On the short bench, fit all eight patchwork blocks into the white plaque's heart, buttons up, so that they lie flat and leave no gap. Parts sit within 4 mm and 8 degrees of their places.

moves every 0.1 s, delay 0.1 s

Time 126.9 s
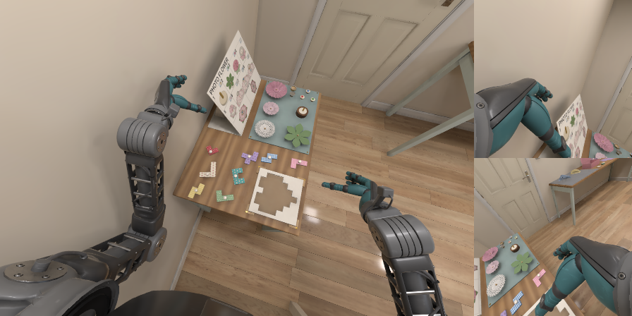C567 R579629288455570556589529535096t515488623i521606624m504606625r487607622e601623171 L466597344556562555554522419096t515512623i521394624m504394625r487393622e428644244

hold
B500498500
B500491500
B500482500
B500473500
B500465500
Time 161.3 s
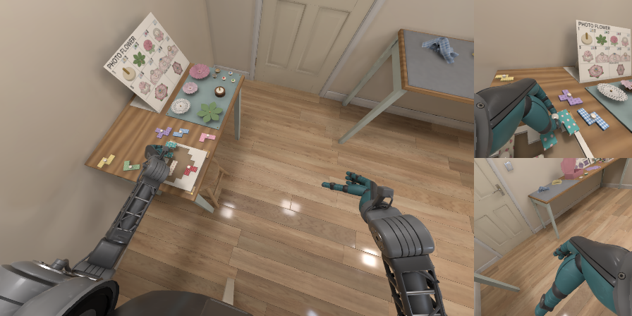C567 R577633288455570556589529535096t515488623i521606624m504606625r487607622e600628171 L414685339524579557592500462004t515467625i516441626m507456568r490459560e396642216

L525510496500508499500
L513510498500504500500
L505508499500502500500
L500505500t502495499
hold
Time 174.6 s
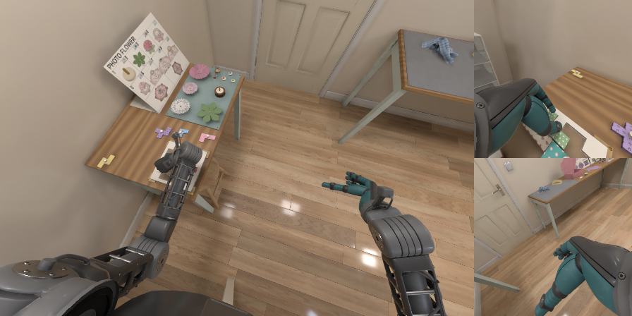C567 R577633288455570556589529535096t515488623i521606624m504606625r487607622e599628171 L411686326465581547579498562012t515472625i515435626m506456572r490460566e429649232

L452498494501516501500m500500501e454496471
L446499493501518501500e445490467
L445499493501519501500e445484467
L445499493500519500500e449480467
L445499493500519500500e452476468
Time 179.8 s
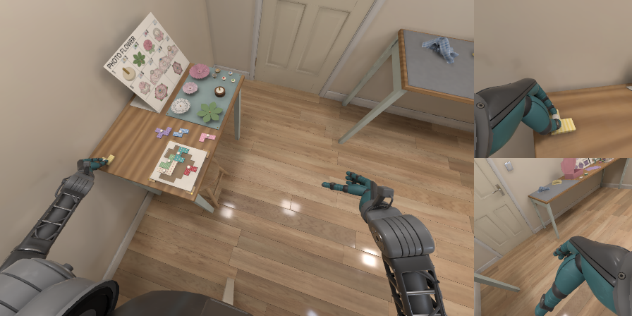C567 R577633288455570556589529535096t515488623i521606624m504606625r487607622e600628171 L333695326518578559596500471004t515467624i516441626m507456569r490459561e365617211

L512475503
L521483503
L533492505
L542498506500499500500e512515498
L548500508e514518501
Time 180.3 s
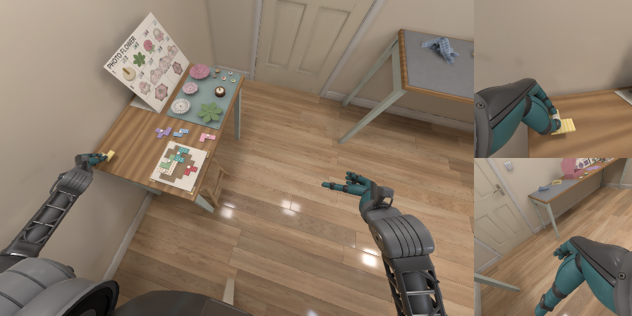C567 R577633288455570556589529535096t515488623i521606624m504606625r487607622e600628171 L342684328518578559596500471004t515467624i516441626m507456569r490459561e363614207

L549500508e515520502
L549501508e516521504
L549500508500499500500t501496499e516520506
L549500508e517519508
L548501508500499499500e519520509
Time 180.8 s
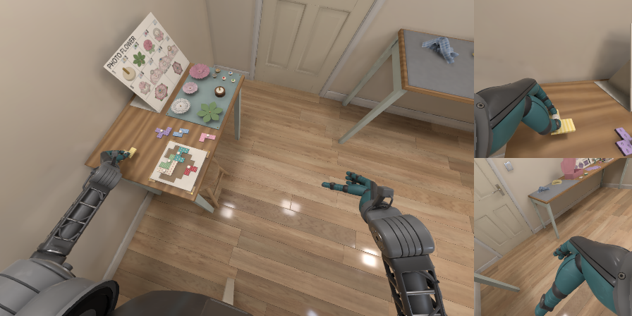C567 R577633288455570556589529535096t515488623i521606624m504606625r487607622e600628171 L368684332517578560596501472004t515467624i516441626m507456569r490459561e371624209

L548501508e520520510
L549500508e521519511
L549501507500499500500e523519513
L549501507e524519514
L547501508e525518514
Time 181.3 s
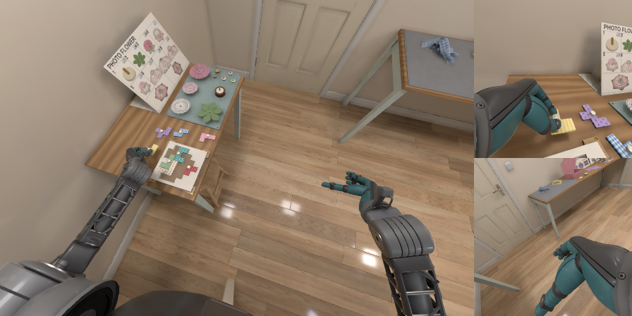C567 R577633288455570556589529535096t515488623i521606624m504606625r487607622e600628171 L394685336517578560596500473004t516467624i516441626m507456569r490459561e382635215

L543501507e525515514
L534505505500499500500e521512511
L525509504e516509508
L513510502
L505508501
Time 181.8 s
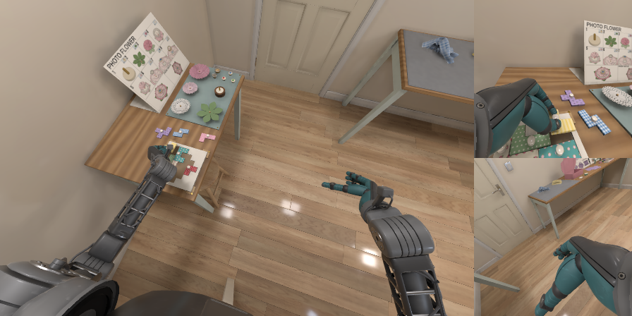C567 R577633288455570556589529535096t515488623i521606624m504606625r487607622e599628171 L414686340516578560597500475004t516467624i516441626m507456569r490459561e394642221

L500505500
hold
hold
hold
L498503499497498498500
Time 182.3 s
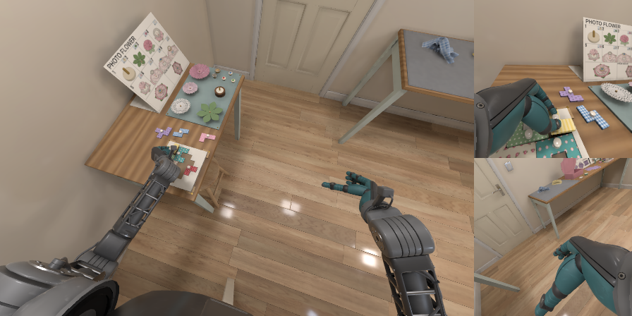C567 R577633288455570556589529535096t515488623i521606624m504606625r487607622e600628171 L415689340516578560597500474004t516467624i516441626m507456569r490459561e395642221

L497506498495497496500
L498506499
L499505499
L500505500
L500505500
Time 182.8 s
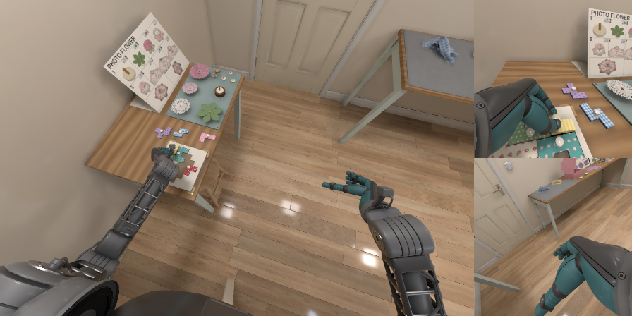C567 R577633288455570556589529535096t515488623i521606624m504606625r487607622e600628171 L414691339517580557597496477004t516467624i516441626m507456569r490459561e396643222

L500504500
L500504500
L500504500
L500504500
hold
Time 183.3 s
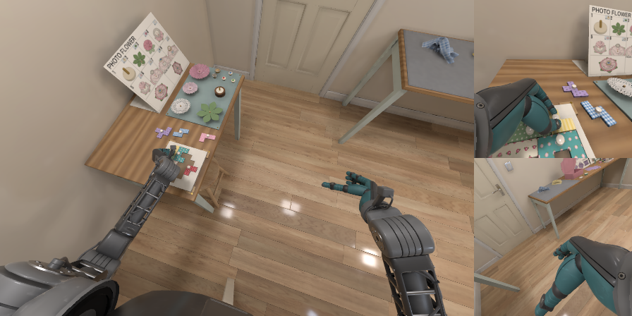C567 R577633288455570556589529535096t515488623i521606624m504606625r487607622e600628171 L414693340517580557597496477004t516467624i516441626m507456569r490459561e397643222

hold
L499500500500499500500
Lt501497499i500502499
L499499501500499500500t500499500i500501500
Lt500501500i500499500
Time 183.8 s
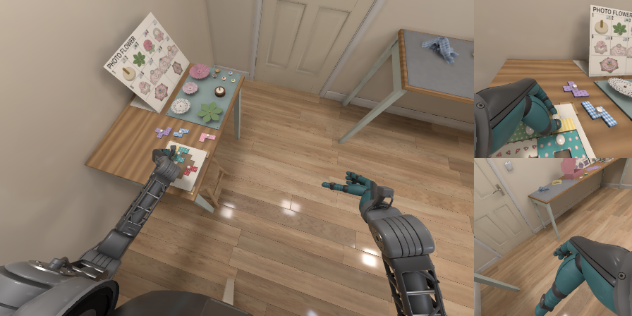C567 R577633288455570556589529535096t515488623i521606624m504606625r487607622e600628171 L414694340516580558597496478004t516468624i516441626m507456569r490459561e397643222

Lt500503500i500497500
L500499500t500505500i500495500
L500498500
Lt500501500i499496500m500500501r500500501
Lm500500502r500501503
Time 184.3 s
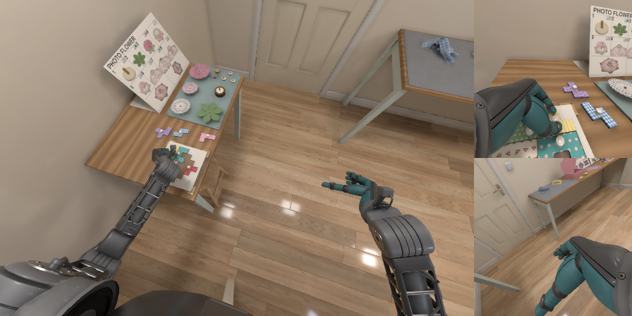C567 R577633288455570556589529535096t515488623i521606624m504606625r487607622e600628171 L414693340516580558598496478012t516473624i516436626m507456569r490459561e397643222

Lr500501504
Lt499499500m500500502
Lm500500502r500500502
Lm500500502
L500496500m500500502
L500491500
